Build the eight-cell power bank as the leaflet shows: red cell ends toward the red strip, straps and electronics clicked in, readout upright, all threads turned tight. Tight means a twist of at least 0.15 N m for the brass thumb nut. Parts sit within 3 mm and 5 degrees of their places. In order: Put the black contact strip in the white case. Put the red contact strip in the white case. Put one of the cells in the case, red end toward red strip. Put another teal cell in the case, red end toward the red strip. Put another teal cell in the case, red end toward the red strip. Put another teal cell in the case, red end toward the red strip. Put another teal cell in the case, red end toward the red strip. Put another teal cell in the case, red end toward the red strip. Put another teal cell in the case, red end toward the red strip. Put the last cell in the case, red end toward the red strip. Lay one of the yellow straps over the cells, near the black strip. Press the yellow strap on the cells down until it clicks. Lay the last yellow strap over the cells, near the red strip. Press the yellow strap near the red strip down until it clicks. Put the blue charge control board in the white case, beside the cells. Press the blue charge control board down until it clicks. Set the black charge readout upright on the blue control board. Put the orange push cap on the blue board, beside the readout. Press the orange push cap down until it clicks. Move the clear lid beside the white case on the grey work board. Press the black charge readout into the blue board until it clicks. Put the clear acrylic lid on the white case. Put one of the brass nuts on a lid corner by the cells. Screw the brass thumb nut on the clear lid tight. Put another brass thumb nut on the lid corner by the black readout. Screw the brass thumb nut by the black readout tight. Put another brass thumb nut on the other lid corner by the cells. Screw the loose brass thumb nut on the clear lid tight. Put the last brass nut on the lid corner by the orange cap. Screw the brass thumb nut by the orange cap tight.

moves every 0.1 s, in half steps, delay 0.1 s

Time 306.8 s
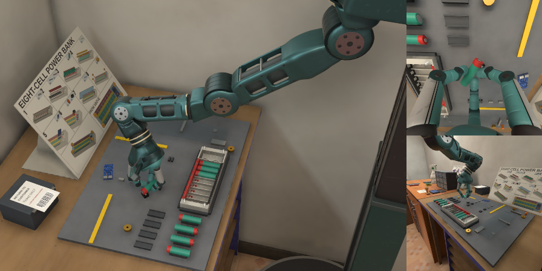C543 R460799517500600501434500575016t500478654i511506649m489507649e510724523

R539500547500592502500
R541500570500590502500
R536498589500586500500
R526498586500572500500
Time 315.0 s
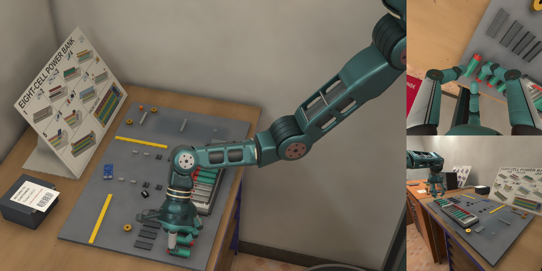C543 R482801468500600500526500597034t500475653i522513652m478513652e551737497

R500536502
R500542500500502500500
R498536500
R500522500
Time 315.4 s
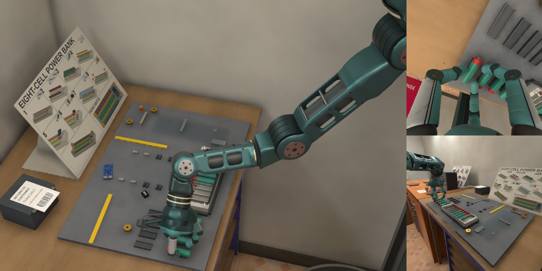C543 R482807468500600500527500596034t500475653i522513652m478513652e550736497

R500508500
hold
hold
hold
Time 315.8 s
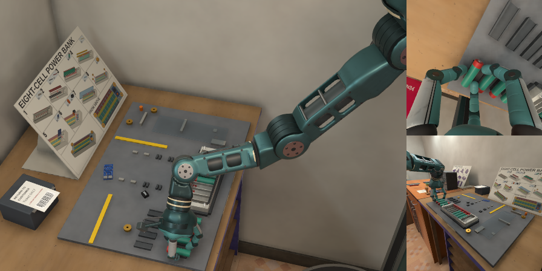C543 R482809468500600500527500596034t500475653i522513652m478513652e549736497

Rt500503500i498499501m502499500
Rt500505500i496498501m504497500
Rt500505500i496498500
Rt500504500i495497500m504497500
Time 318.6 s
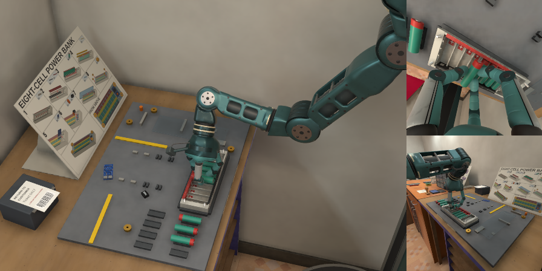C543 R498801526500600500527500596019t500478653i514508651m486508650e565746522

Ri498492497m501492498
Ri498492498m501492498
Rt500514494i498492498m501492498
Ri498492498m501492498
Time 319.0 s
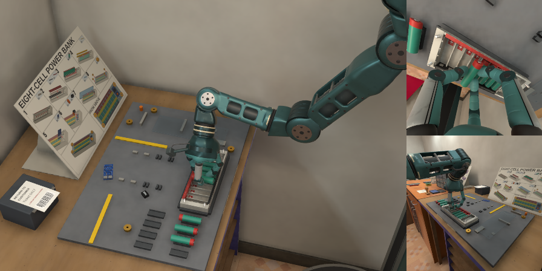C543 R498802526500600500527500596019t500478652i514508651m486508650e565746522

Ri498492498m501492498
R500500500502500502500i498492498m501492498
R500506502503500509500i498492498m501492498
R500512502504500513500t500515493i498492497m501492498
R502512500504500511500i498492497m501492498
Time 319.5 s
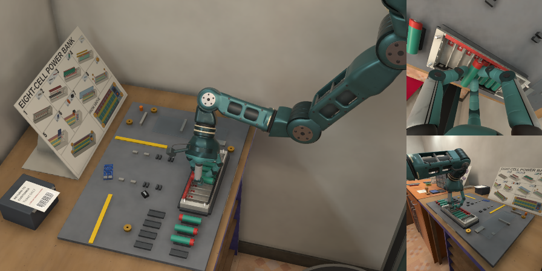C543 R497802526498600501527500596019t500478652i514508651m486508650e566747522

R500510500503500509500i498492497m501492498
R502508498500500502500i498492498m501492498
R502508500498500498500i498492498m501492498
R500510500498500489500i498492498m501492498
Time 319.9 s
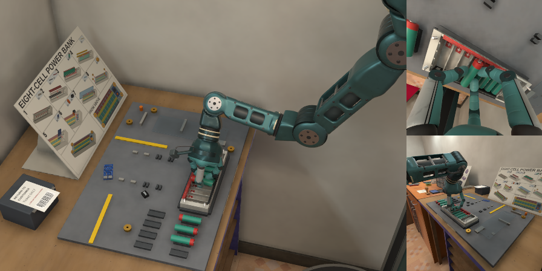C543 R497805526492600502527500596019t500479652i514508650m486508650e569749521

R498510500496500485500i498492498m501492498
R498504500496500489500i498492498m501492498
R500502500i498492498m501492498
Ri498492498m501492498
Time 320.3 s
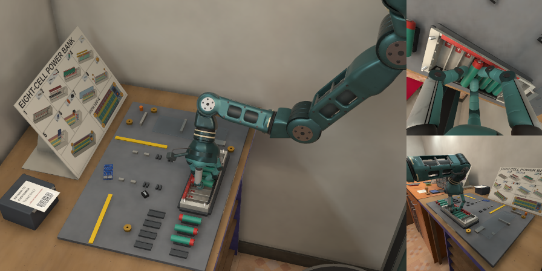C543 R497806526500600500527500596019t500479652i514508650m486508650e565746522

Ri498492498m501492498
Rt500511496i498495499m501495499
Rt500504499i500498500m500498500
Rt500499500i501500500m499500500
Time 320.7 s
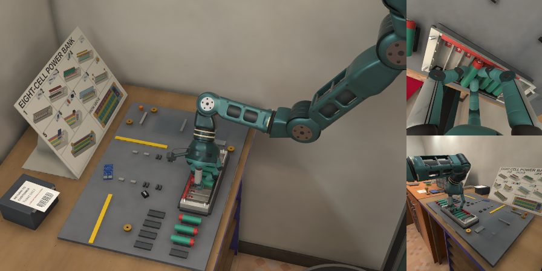C543 R497806526500600500527500596019t500478652i514508650m486508650e565746522

Ri501501500m499501500
Rt500499499i502501500m498501500
Rt500499499i503502500m497502500
Rt500499499
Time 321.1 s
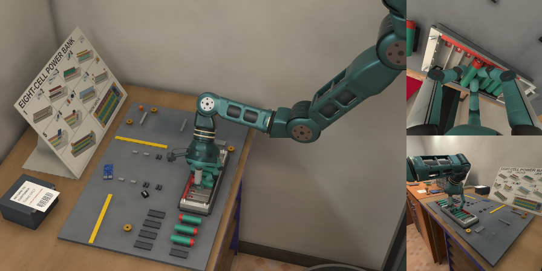C543 R497806526500600500527500596022t500476653i514508650m486508650e565746522

Ri504502501m497502501
R500498500m497502501
R499480496t500501500m497502501
R494462485i503501501
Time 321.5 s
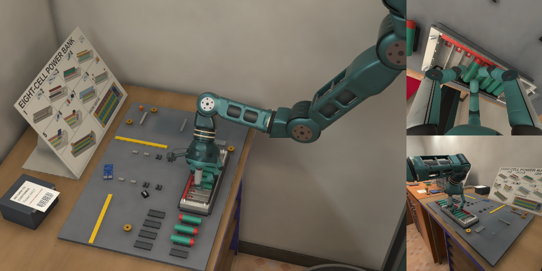C543 R498806526500600500527500596026t500475652i516510650m483510650e565746522

R486462453i503501501m498501501
R479476421m498501501
R474490402t500499500i502501501m498501501
R469496395i502501501m498501501
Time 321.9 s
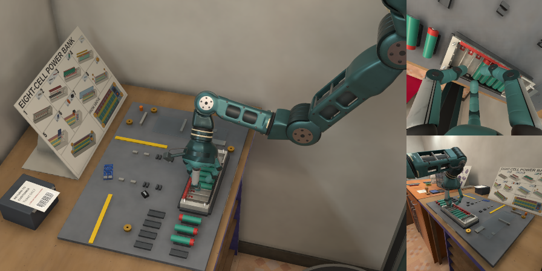C543 R495800517500600500527500596029t500476652i519511651m481511651e564746518

R469498395
R471498396
R473498398
R474498404
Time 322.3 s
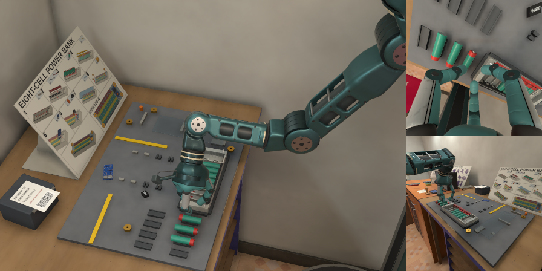C543 R489799495500600500527500596032t500475652i521512652m479512652e560744510

R479498421
R484500440
R491506468
R497510491
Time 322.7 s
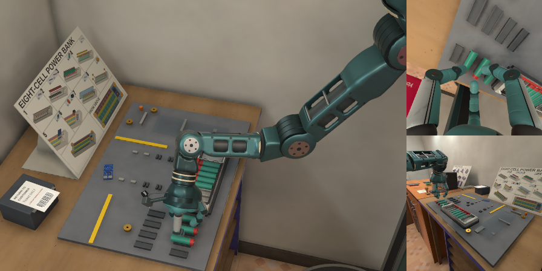C543 R484799478500600500527500596032t500475652i521512652m479512652e555741502

R502510502500500500500
R502506502
hold
hold
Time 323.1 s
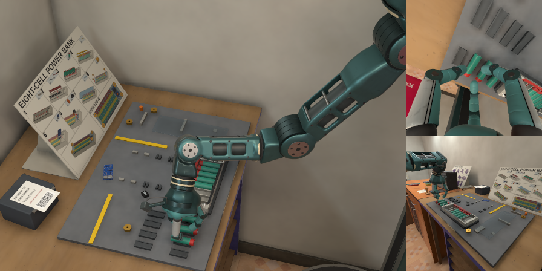C543 R484801477500600500527500596032t500475652i521512652m479512652e554740502

hold
hold
R500518500
R500536500500502500500
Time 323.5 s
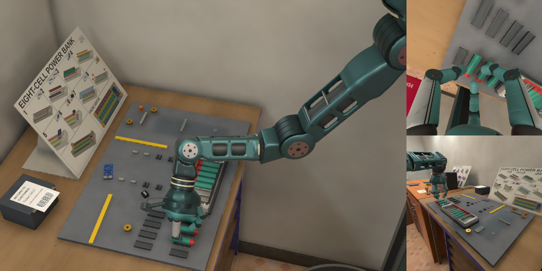C543 R484801477500600500527500596032t500475652i521512652m479512652e554740502

R500542498
R500536498
R500522500
hold
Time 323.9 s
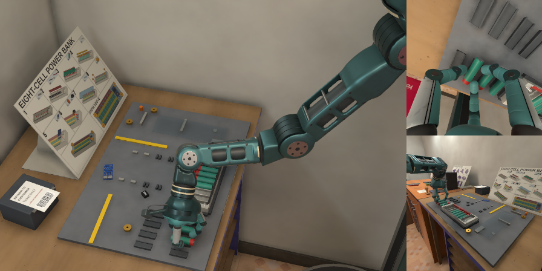C543 R484808477500600500528500596032t500475652i521512652m479512652e554740501

hold
hold
Rt500504500i496498500m503498500
hold
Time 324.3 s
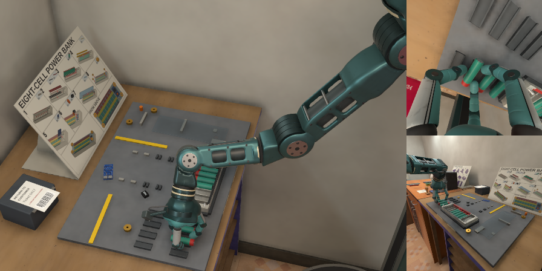C543 R484809477500600500528500596032t500475652i521512652m479512652e553740501

Rt500504500
Ri497498500m503498500
Rt500503499i496498498m504498498
Rt500507497i491495496m509495496
Rt500511495i488493493m512493493
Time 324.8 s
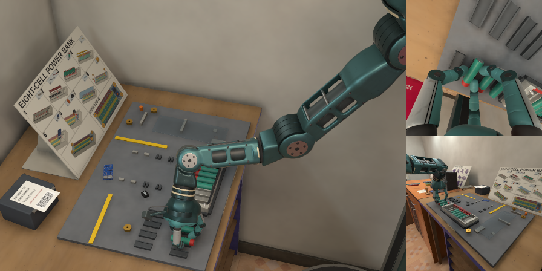C543 R484809477500600500528500596024t500478652i517510652m483510652e553740501

hold
R500488498t500511496i490494495m510494495
R500464498500498500500
R501450508500482500500
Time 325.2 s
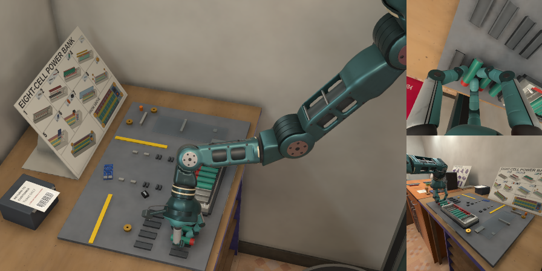C543 R484808477500600500527500596016t500478653i511507649m488507649e554740501

R502450523500454500500t500512495
R502464535500430500500
R503484543500416500500
R505498543500412498500
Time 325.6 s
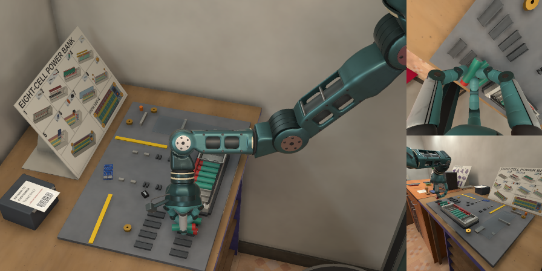C543 R485799482499600500491500600015t500477653i510506649m489506649e550737503

R507500544500410498500
R509498542500410500500
R511498540500410500500
R515498541500410500500
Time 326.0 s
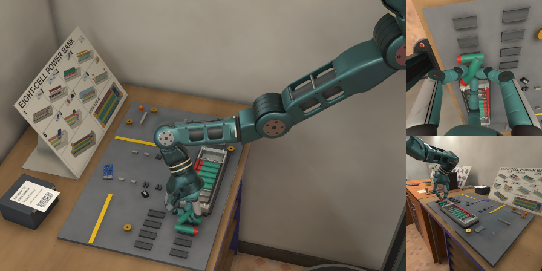C543 R486799491499600500433500574014t500477653i510506649m490506649e540726506

R515498541500408498500
R514500539500410498500
R508498538500410500500
R504500537500410500500
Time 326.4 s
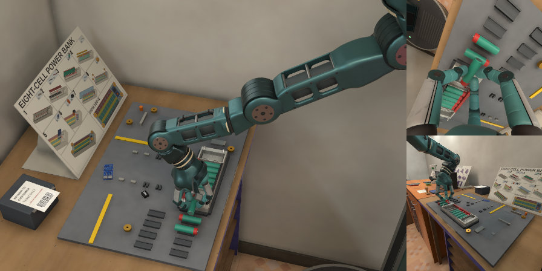C543 R489799500500600500402500518014t500477653i510506649m490506649e532715505

R498498536500410500500
R494500537502408500500
R491500539502408502500
R496500536500412502500
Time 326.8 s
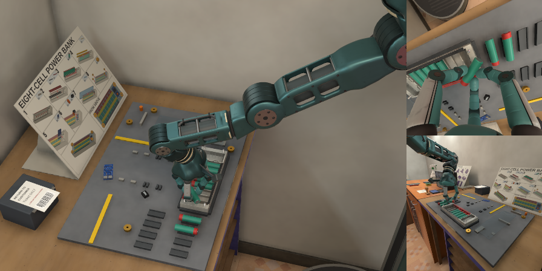C543 R488799508500600500411500454014t500477653i510506649m490506649e533717504

R509500532500420500500
R523502530502424500500
R536500528502426500500
R540502525502434500500
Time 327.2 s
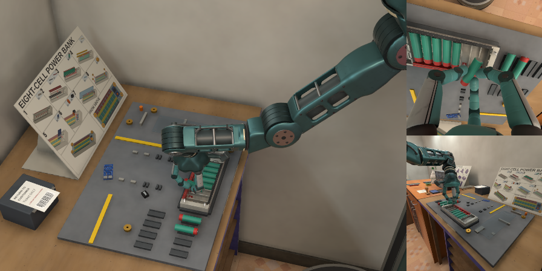C543 R491799515500600499451500413014t500477653i510506649m490506649e546733504

R526508515500460500500
R509516506
R498514500500498500500
R498510500
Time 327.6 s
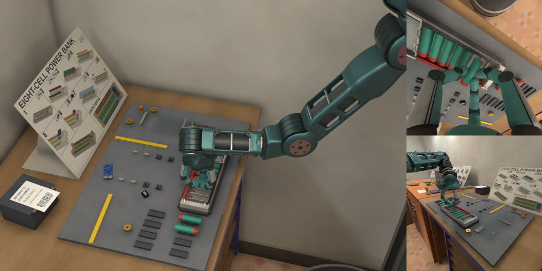C543 R496801518500600500473500404014t500477653i510506649m490506649e556742505

R498504500
hold
hold
R498504498503500509500
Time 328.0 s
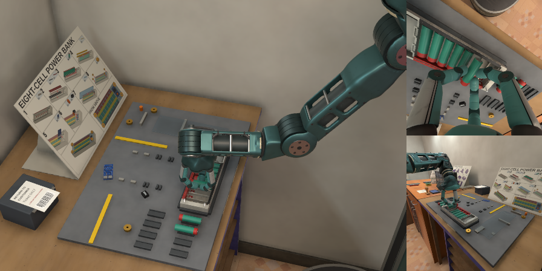C543 R495802518500600500474500404014t500477653i510506649m490506649e556742505

R496510497504500515500
R499512496504500513500
R500510498503500509500
R500508498502500502500
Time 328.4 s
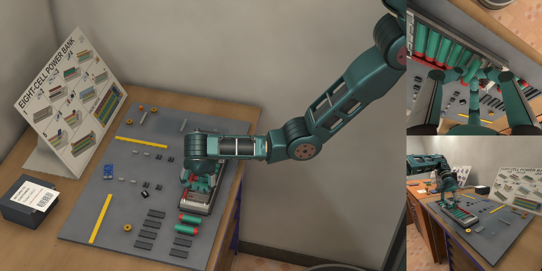C543 R495804517493600502474500404014t500477653i510506649m490506649e560744504

R502508500499500496500
R500508500496500489500
R498508502496500485500
R498504502498500489500
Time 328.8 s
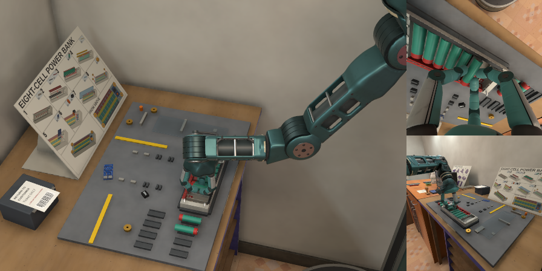C543 R495806517497600501474500404014t500477653i510506649m490506649e559744504

hold
R502500500
hold
hold
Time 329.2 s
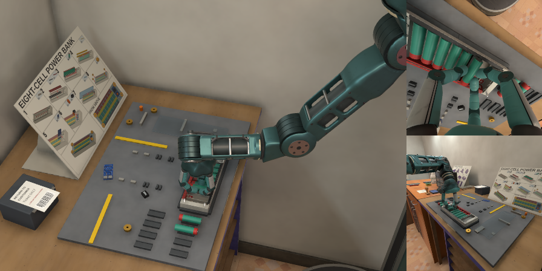C543 R495806517500600500474500404014t500477653i510506649m490506649e556742504

hold
Rt500511495i496498498m504498498
Rt500506498i502501501m498501501
Rt500500499i509505503m491505503
Rt500498500i511506504m489506504
